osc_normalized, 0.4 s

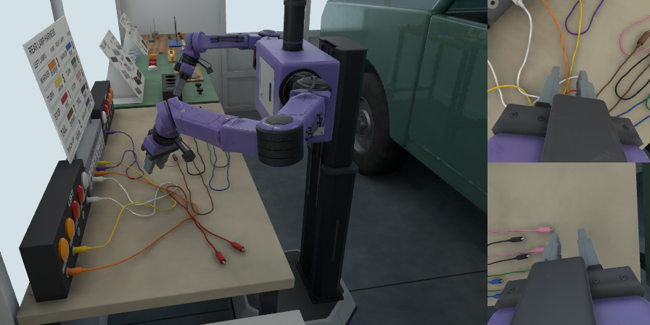R 400 -409 119, 42 1 -91, 0 -100 -1, 30. L 490 153 79, 30 -39 -87, -79 -61 0, 30. Base. Camera 423 1214 626, -16 -87 -46, -98 18 0

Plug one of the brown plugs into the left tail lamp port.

[0.000, 0.000, 0.000, 0.000, 0.000, 0.000, 0.36, -0.187, -0.571, -0.057, -0.002, -0.004, -0.375, 0.36, 0.000, 0.000, 0.000]
